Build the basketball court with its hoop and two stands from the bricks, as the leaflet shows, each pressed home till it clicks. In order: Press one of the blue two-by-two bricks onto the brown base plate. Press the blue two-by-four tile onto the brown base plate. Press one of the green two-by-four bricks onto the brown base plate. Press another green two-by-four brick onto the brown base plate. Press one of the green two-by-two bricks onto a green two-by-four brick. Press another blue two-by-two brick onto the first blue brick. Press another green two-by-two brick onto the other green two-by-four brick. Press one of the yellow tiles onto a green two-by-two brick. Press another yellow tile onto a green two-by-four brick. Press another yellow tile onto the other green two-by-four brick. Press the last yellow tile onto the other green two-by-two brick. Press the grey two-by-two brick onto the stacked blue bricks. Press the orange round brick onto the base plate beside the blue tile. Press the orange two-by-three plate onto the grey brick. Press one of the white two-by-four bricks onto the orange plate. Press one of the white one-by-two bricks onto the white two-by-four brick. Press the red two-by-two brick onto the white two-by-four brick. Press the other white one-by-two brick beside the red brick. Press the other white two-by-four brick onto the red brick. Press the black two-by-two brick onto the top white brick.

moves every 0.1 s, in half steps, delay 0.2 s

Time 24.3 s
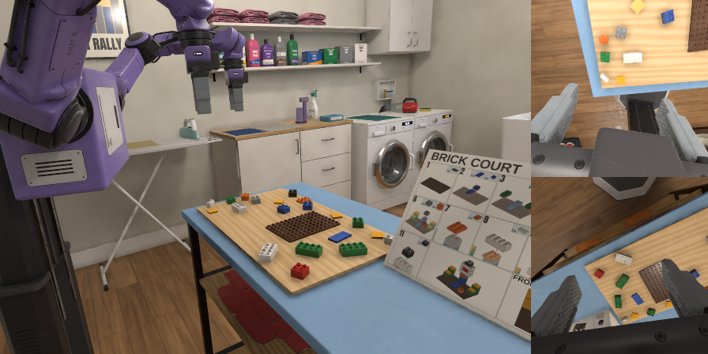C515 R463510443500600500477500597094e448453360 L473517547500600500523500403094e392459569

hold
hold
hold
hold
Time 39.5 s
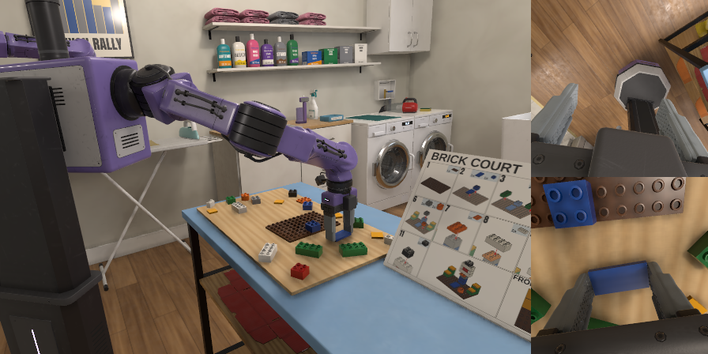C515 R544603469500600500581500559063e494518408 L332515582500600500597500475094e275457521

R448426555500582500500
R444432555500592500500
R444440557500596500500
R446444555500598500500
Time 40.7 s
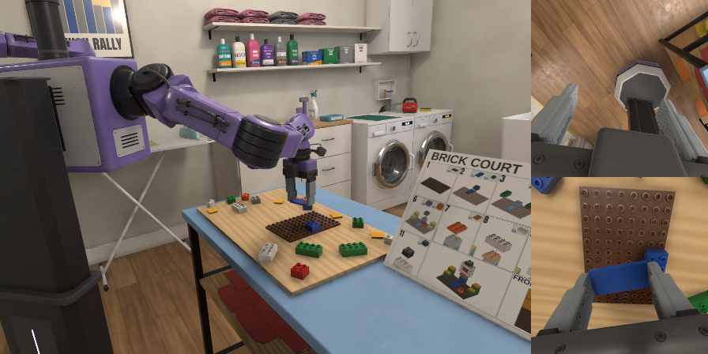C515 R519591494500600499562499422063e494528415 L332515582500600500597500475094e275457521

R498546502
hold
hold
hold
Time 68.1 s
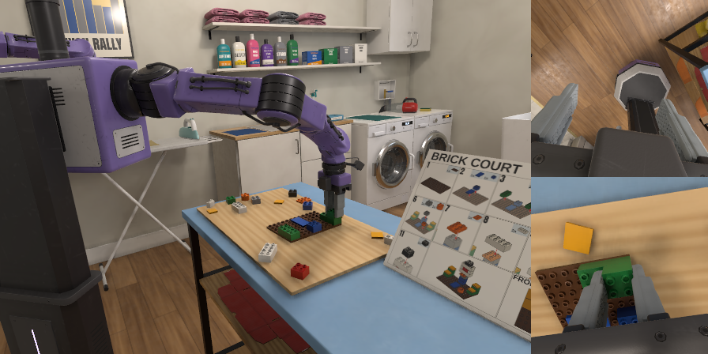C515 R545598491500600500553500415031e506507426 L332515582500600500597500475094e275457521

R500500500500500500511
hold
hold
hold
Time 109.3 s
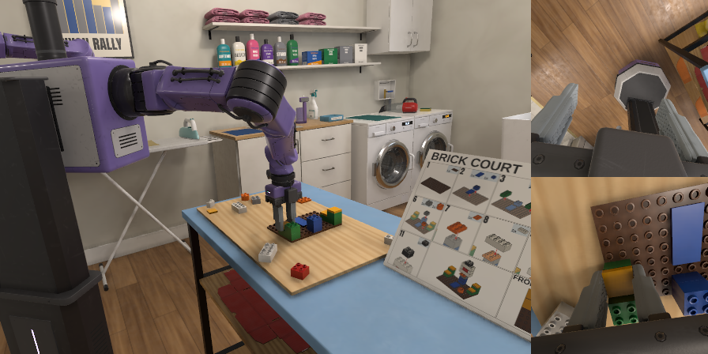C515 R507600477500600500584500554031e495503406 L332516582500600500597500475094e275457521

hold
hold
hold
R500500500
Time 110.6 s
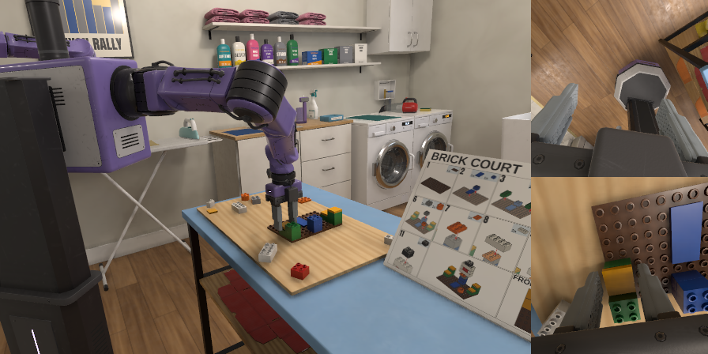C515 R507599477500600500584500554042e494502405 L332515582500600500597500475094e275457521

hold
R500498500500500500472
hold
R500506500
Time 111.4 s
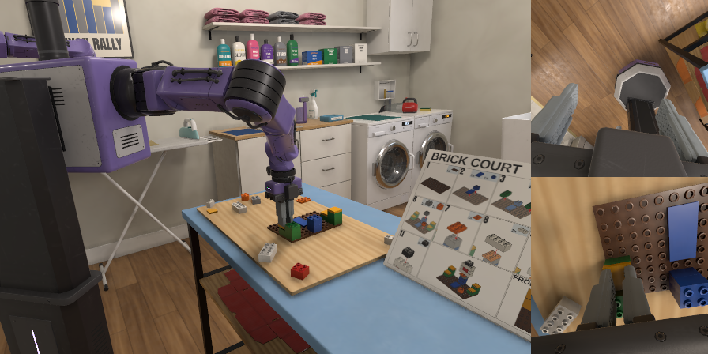C515 R507597477501600500584499554014e494502405 L332515582500600500597500475094e275457521

R500536500
R500530500
R500516500
R500508500
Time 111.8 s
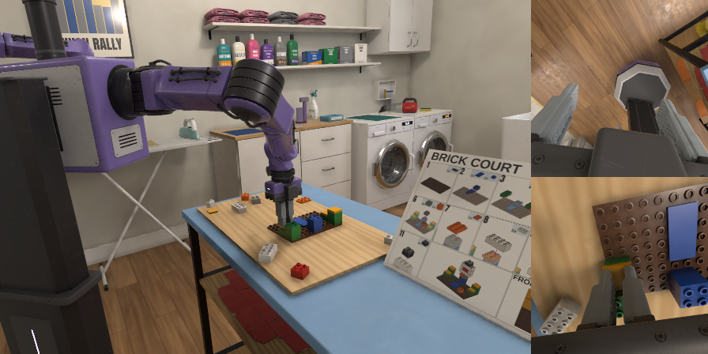C515 R507597477501600500584499554014e495502405 L331516582500600500597500475094e275457521

R500506500
hold
hold
hold
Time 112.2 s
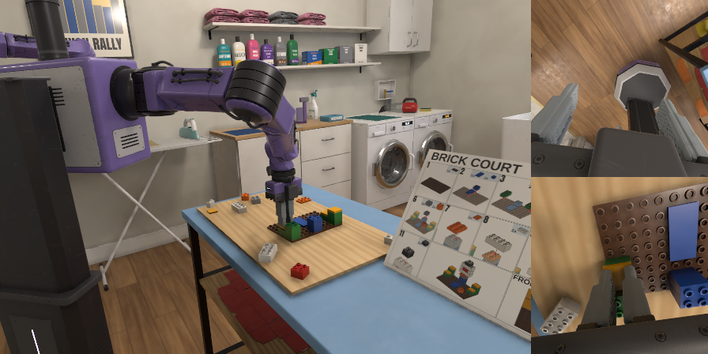C515 R507597477500600500584500554014e494502405 L332516582500600500597500475094e275457521

hold
R500504500
R500502500
R500506500
R500514500
R500520500
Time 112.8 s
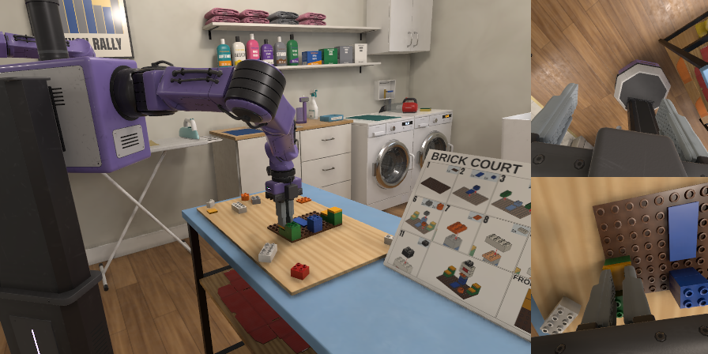C515 R507597477500600500584500554014e494502405 L332515582500600500597500475094e275457521

R500526500
R500532500
R500536500
R500542500
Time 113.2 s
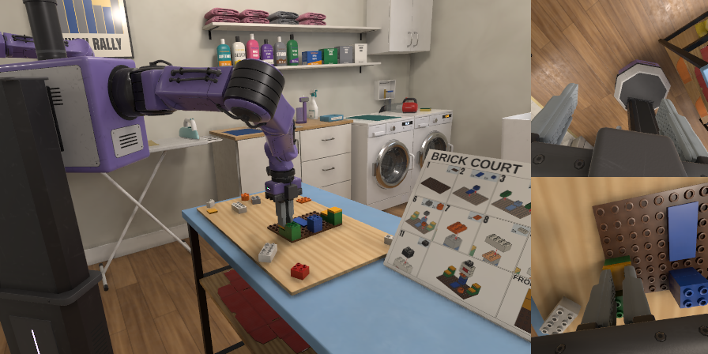C515 R507597477501600500584499554014e495502405 L331515582500600500597500475094e275457521

R500544500
R506506503500500502500
hold
hold
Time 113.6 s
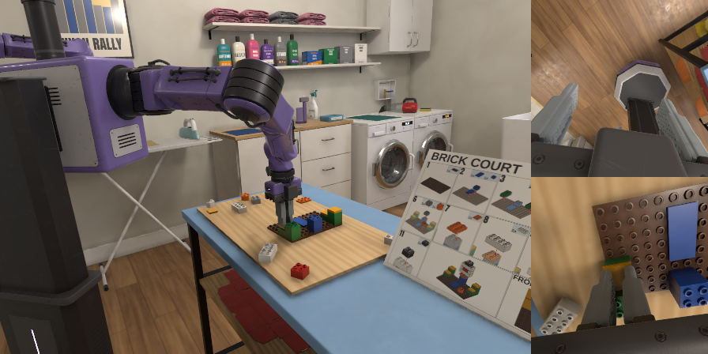C515 R507597477501600500584499554014e495502405 L331516582500600500597500475094e275457521

hold
R502506500
hold
R502506500500500500500 L504502502
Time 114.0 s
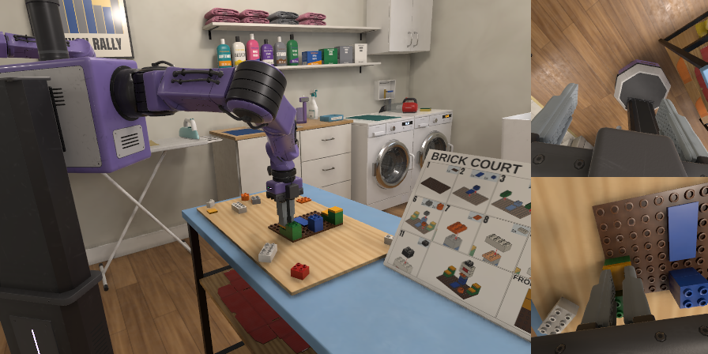C515 R508597478501600500584499554014e495502405 L332515582500600500597500475094e275457521

hold
R502504498
R504504498
R503504496
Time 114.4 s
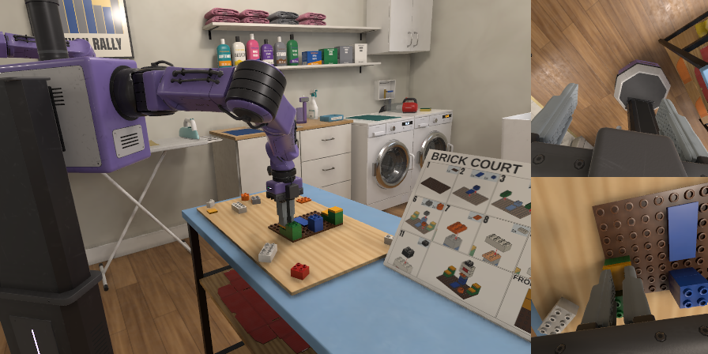C515 R508597478501600500584499554014e495502405 L332516582500600500597500475094e275457521

R503504496
R503504496
R502502498
hold
L500500500
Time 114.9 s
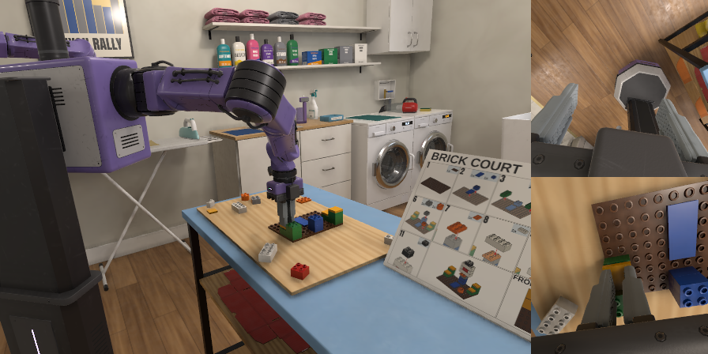C515 R508597477501600500584499554014e494502405 L332516582500600500597500475094e275457521

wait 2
R500506500
R500512500
R500518500
R500520500 L500500500
R500508498
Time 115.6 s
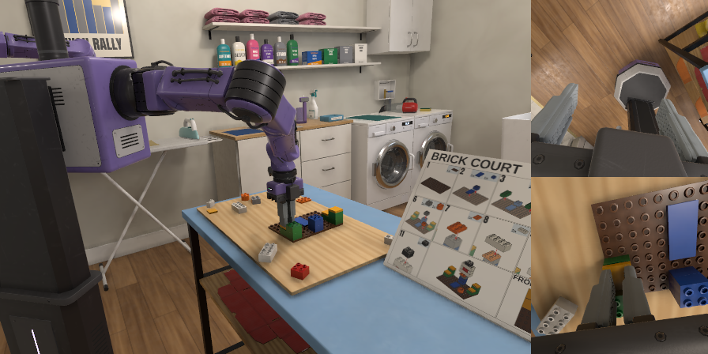C515 R508598477501600500584499554014e494502405 L332516582500600500597500475094e275457521

R500500498
R500498498
hold
hold
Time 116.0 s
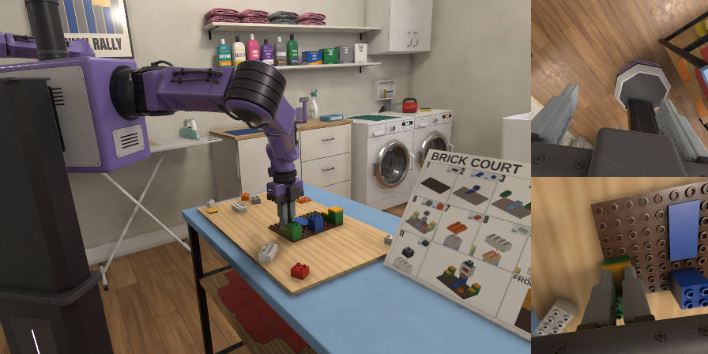C515 R508598477501600500584499554014e494502405 L332516582500600500597500475094e275457521

R500498500
hold
hold
R491484509
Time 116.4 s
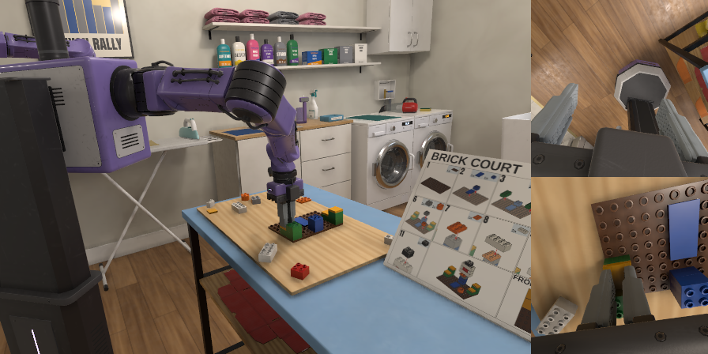C515 R508598477501600500584499554014e494502405 L332515582500600500597500475094e275457521

R475468523
R445464549
R416472573500502500532
R396486593500504500500
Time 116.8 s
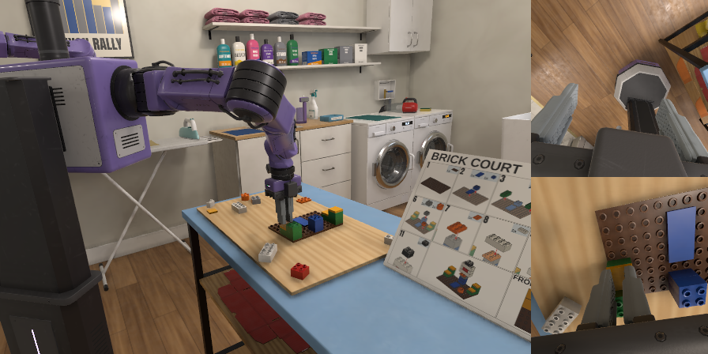C515 R505594480501600500584499554014e495502405 L332515582500600500597500475094e275457521

R387496600
R386502604500504500500
R383504603500504500500
R383504603500506500500
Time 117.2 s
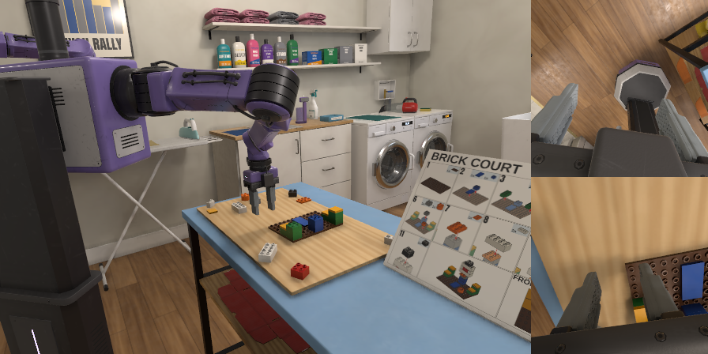C515 R487593497501600500585499552046e505504422 L332516582500600500597500475094e275457521

R381504603
R381504603502506502500
R383504603e485498675
R385506600502504502500
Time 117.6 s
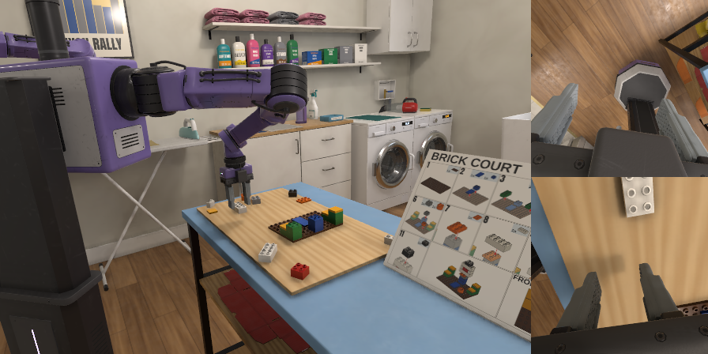C515 R467593514502600500587499549046e510502453 L332516582500600500597500475094e275457521

R391512596500504502500
R410518575
R438524554
R467518530502500502500
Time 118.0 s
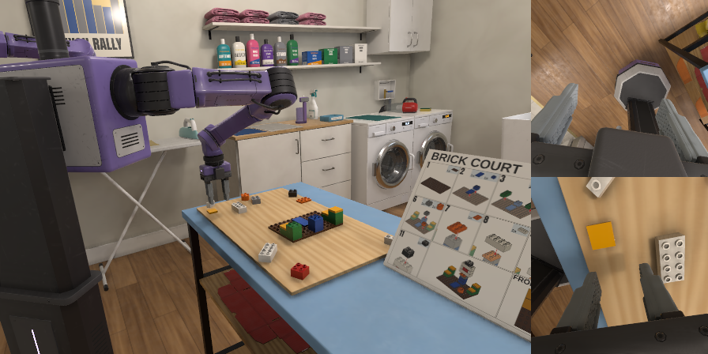C515 R449595530501600499588499547046e504503480 L332516582500600500597500475094e275457521

R486510514
hold
hold
L500500500
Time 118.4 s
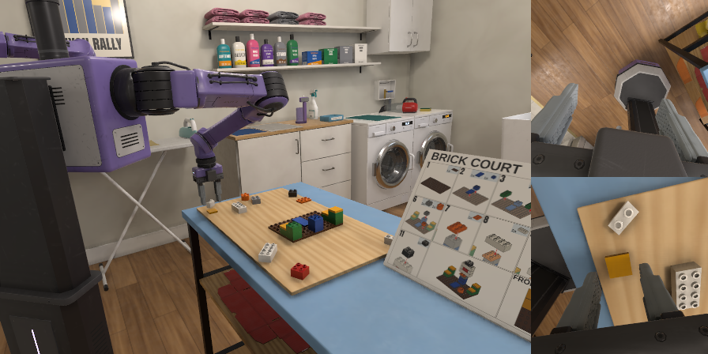C515 R444597534501600500588499547046e501505485 L332516582500600500597500475094e275457521

hold
hold
R502500498
hold
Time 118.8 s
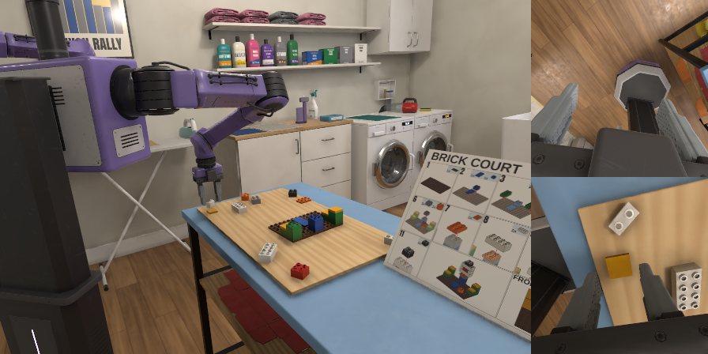C515 R444597534501600500588499547046e501505485 L332516582500600500597500475094e275457521

R504500498
hold
hold
hold
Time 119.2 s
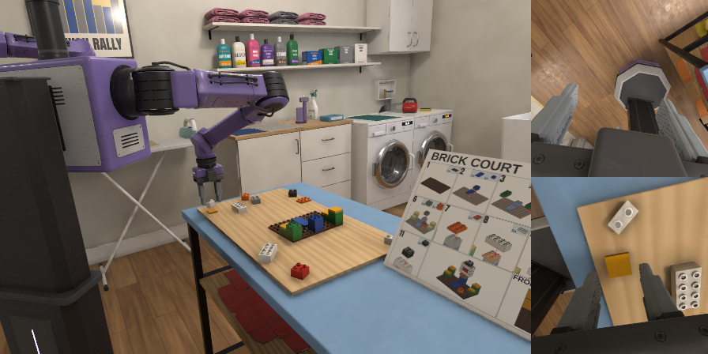C515 R445597534501600500588499547046e501505485 L332516582500600500597500475094e275457521

R498512500
R496524502500500502500
R494534503
R498536502
R500532500
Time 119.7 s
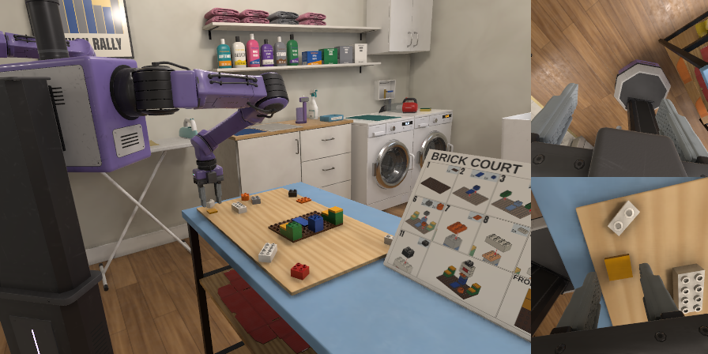C515 R444601534500600500588500547046e501506486 L332516582500600500597500475094e275457521

R500526498
R500518500
R498512500
R500506500
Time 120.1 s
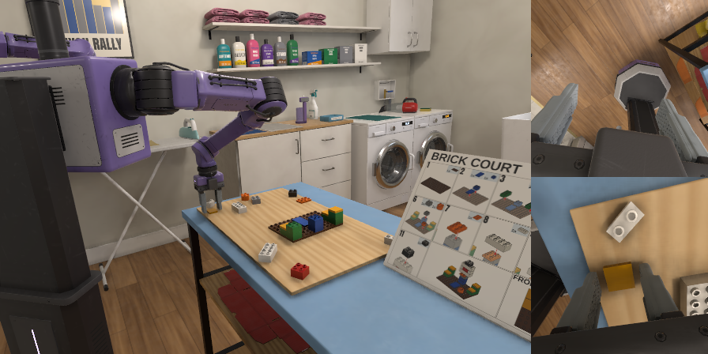C515 R444605534500600500588500547046e500508487 L332516582500600500597500475094e275457521

R500502500500500500460
R500498500500500500460
R500498500500500500460
R500498500500500500490
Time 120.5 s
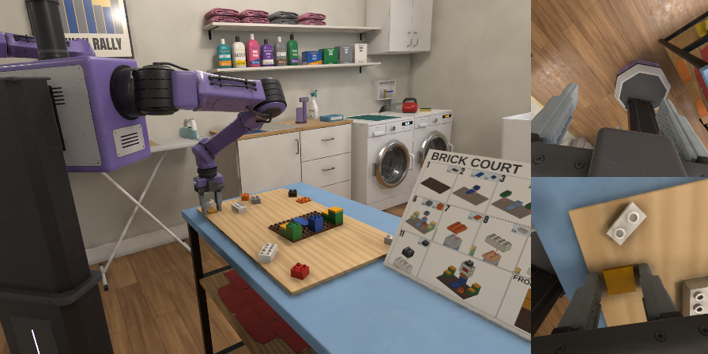C515 R444606534500600500588500547031e500509487 L332516582500600500597500475094e275457521

R502496498500500500490
R509484491500500500490
R522468479
R547458456
R574458433500498500500
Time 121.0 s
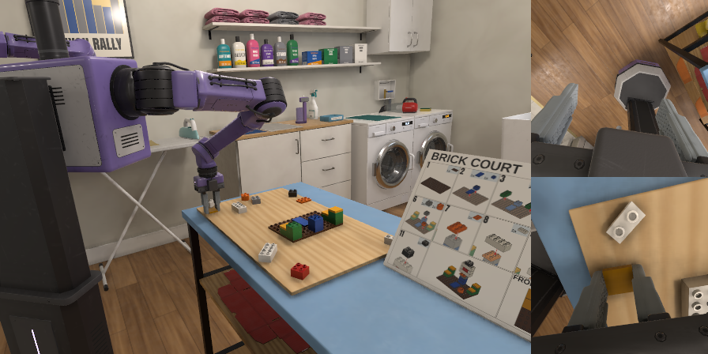C515 R445605533500600500588500547031e501507485 L332516582500600500597500475094e275457521

R594466412
R603474403498496500500
R607480398
R606484397498496498500
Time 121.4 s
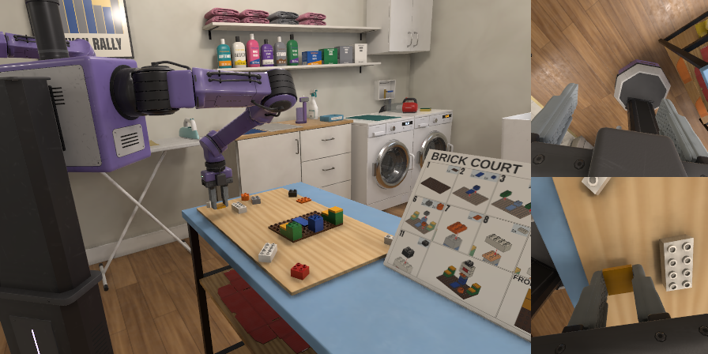C515 R457598522500600501588500548031e509502464 L332516582500600500597500475094e275457521

R606484397500496498500
R606484397498496498500e470508318
R608484396498496500500
R610484396498494498500
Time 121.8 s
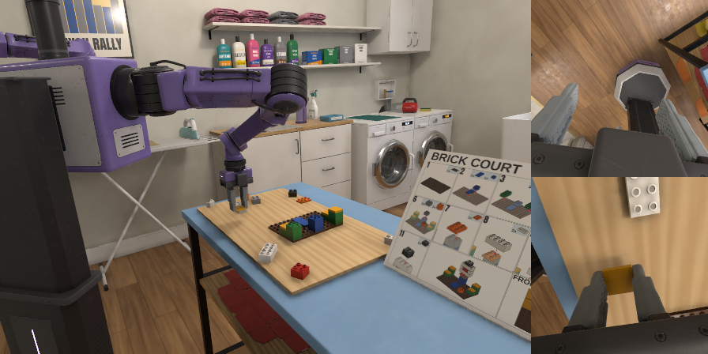C515 R476595505500600501587500550031e508503433 L332516582500600500597500475094e275457521

R612484396
R612484396498496498500
R609488398
R601494405
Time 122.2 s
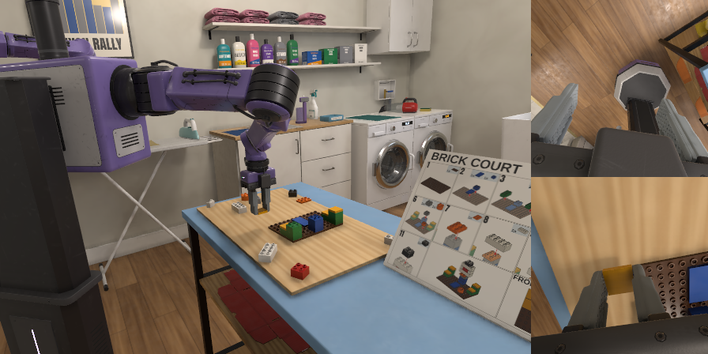C515 R494592488499600501585500552031e497503408 L332516582500600500597500475094e275457521

R582504426500498498500
R556514447
R531514472
hold
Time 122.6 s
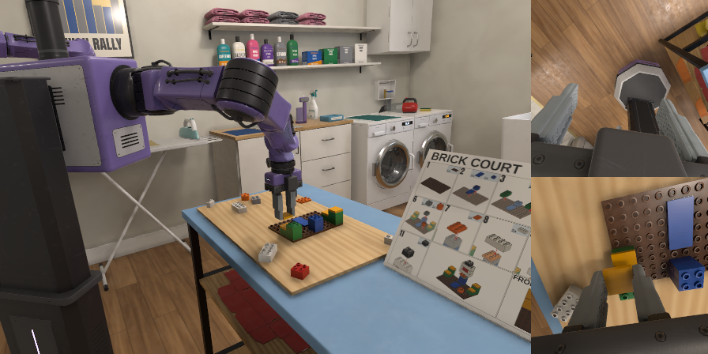C515 R510591473500600500585500553031e489501399 L332516582500600500597500475094e275457521

R504502498
hold
hold
hold
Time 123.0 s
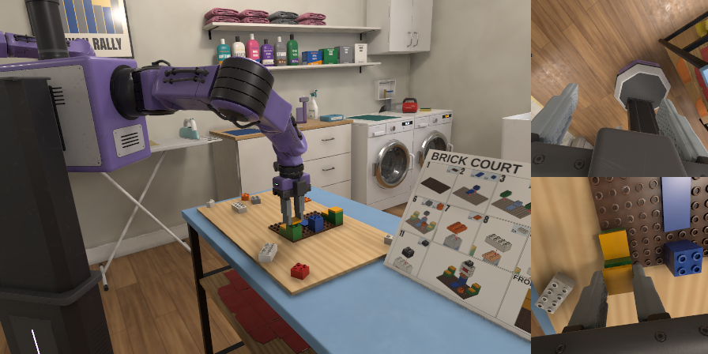C515 R512593470500600500584500554031e489501398 L332516582500600500597500475094e275457521

R498506502
R496510502
R498510500500498500500
R502506498
R504502500
R504500502
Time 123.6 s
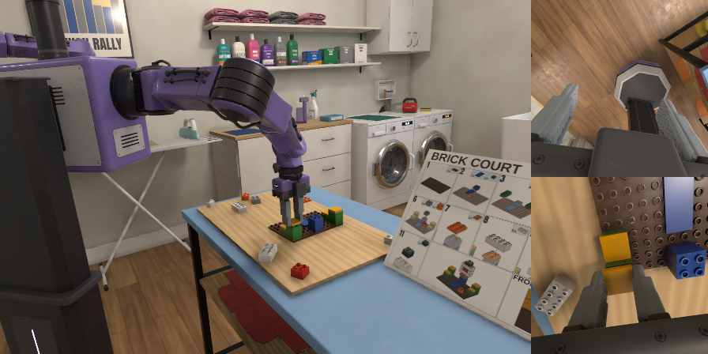C515 R512594470500600500584500554031e489501399 L332516582500600500597500475094e275457521

R500500502
R498500500
R498504500
R500510498
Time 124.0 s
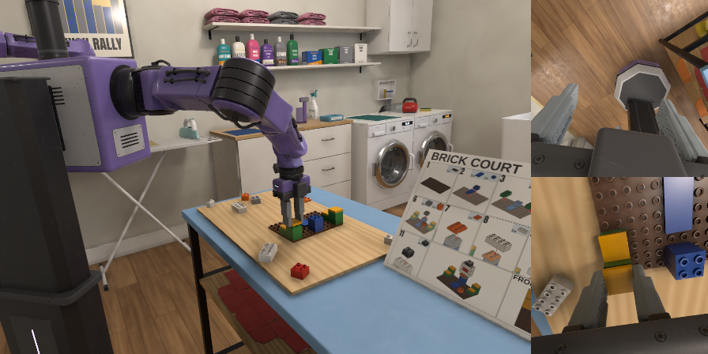C515 R512594470500600500584500554031e489501399 L332516582500600500597500475094e275457521

R500514500
R500518500
R500522500
R500520500
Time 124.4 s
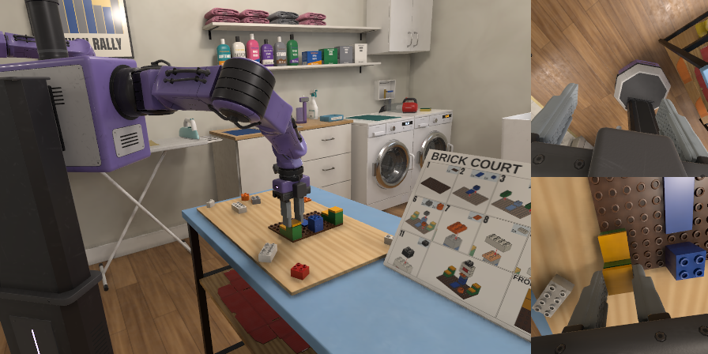C515 R512595470501600500584499554031e490501400 L332516582500600500597500475094e275457521

R500512498
R500502498
R500500498
hold
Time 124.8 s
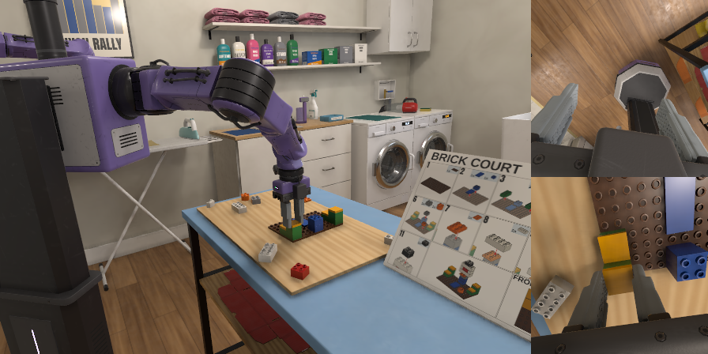C515 R512595470500600500584499554031e490501399 L332516582500600500597500475094e275457521

hold
hold
hold
hold
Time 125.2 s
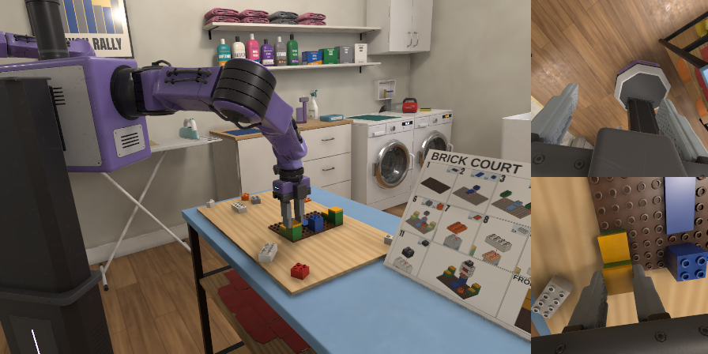C515 R512595470500600500584500554031e489501399 L332516582500600500597500475094e275457521

R500500500500500500510
hold
hold
hold
R497490508
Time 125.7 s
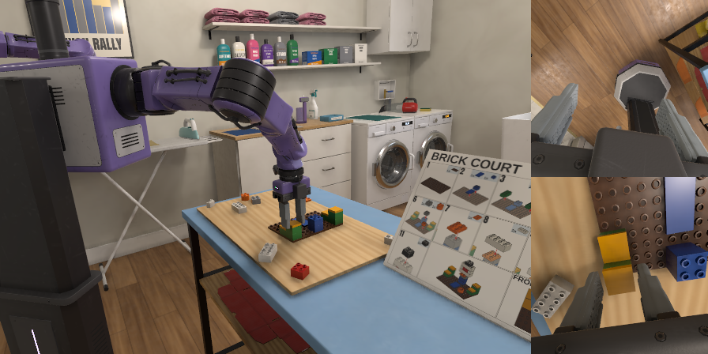C515 R512595470500600500584500554041e489501399 L332516582500600500597500475094e275457521

R492474521
R482468551500504500500
R468472588500508500500
R456484620500514500504
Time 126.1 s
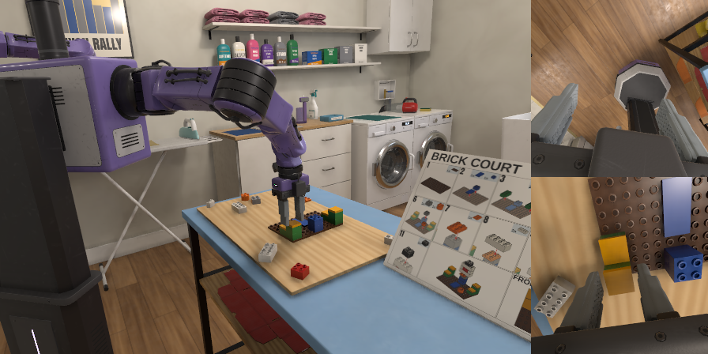C515 R511592473500600500584500554041e490501400 L332515582500600500597500475094e275457521

R450496639500516500500
R447504645500520500500
R447508647500520500500
R445508646500522500500
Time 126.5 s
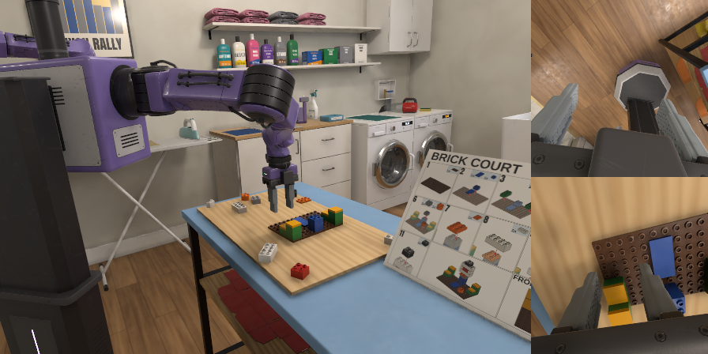C515 R503590495500600500589500546045e502504418 L332516582500600500597500475094e275457521

R445508646500522500500
R445508648502522500500
R446508650502522502500e502490665 Le500500498
R447510645502520502500e486500655
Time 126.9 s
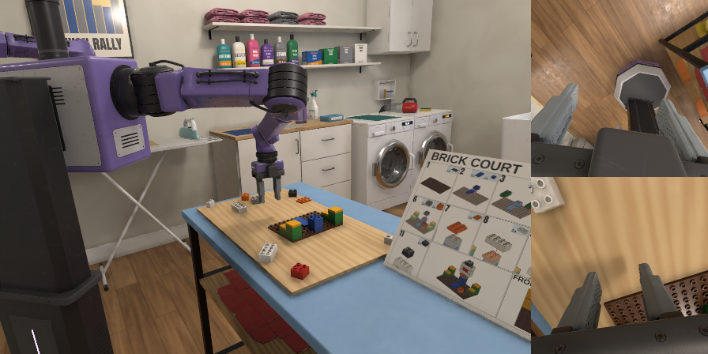C515 R494592520500600499594500534045e510501446 L332516582500600500597500475094e275457521

R447514641502518502500
R452520623502514500500
R463526593502510500500
R477524557
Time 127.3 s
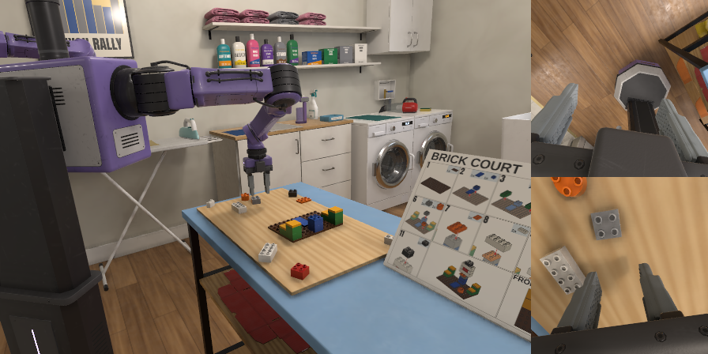C515 R486594544500600499597500524045e507501472 L332516582500600500597500475094e275457521

R491516527
hold
hold
hold
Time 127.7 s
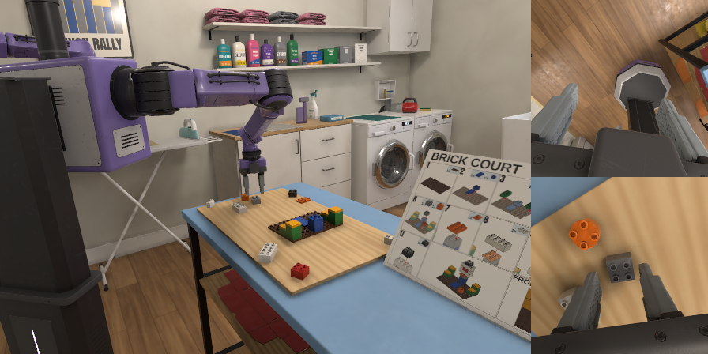C515 R483597551500600500598500522045e504503480 L332516582500600500597500475094e275457521

hold
R500514500
R500526500500498500500
R500536500
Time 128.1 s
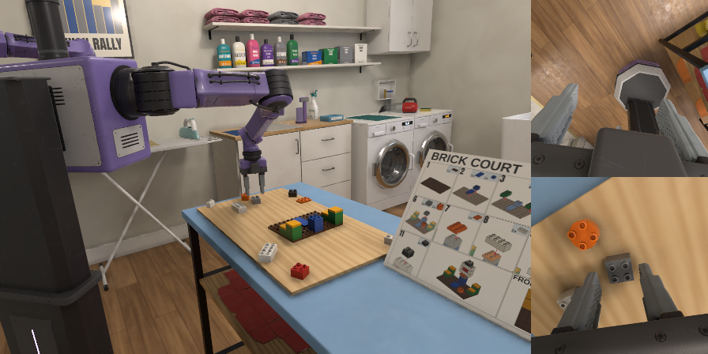C515 R483598551500600500598500522045e504503480 L332516582500600500597500475094e275457521

R500534500
R500526500
R500518500
hold
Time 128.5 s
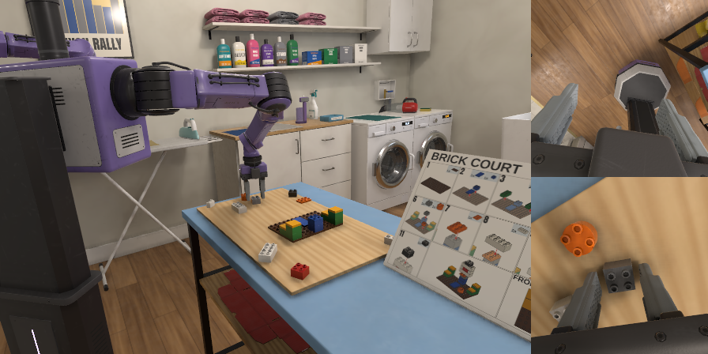C515 R483604551500600500597500522045e503506482 L332516582500600500597500475094e275457521

R500502500500500500460
R500498500500500500460
R500498500500500500468
hold
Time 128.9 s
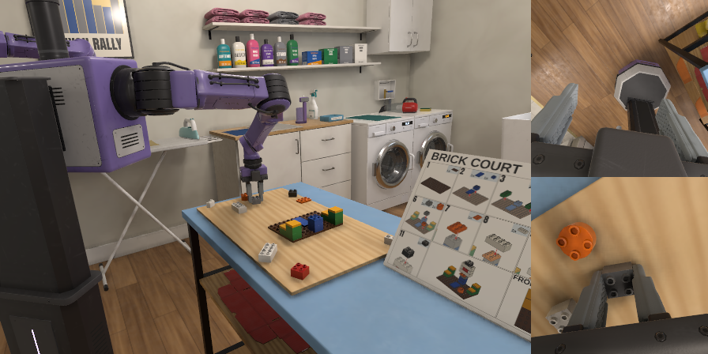C515 R483605551500600500597500522031e502506482 L332516582500600500597500475094e275457521

R502496498
R507482489
R517466474
R537456443500496500500
R558456412500490500500
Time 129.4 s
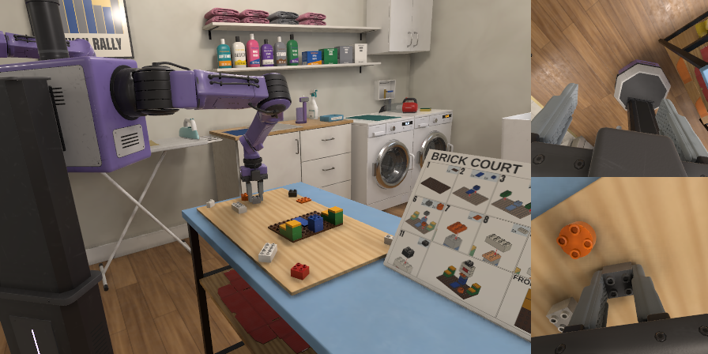C515 R484603551500600500597500522031e504505480 L332516582500600500597500475094e275457521

R575464388500484500500
R582472375500482500500
R583478371498480500500
R583482369498480500500
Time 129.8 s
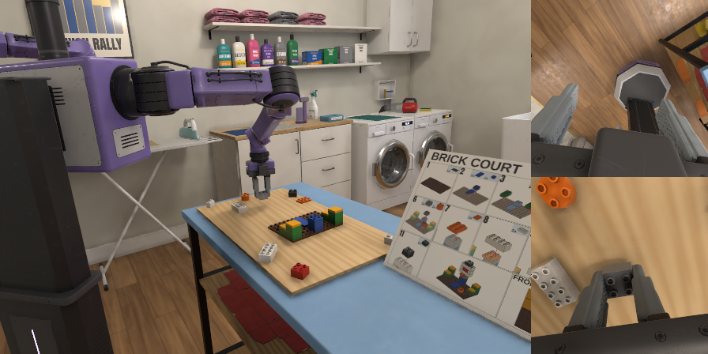C515 R494596536500600501596500528031e510501460 L332516582500600500597500475094e275457521

R583482371498478500500
R583482371498478500500
R585482369498478500500e466512365
R585482369498480500500e457508374
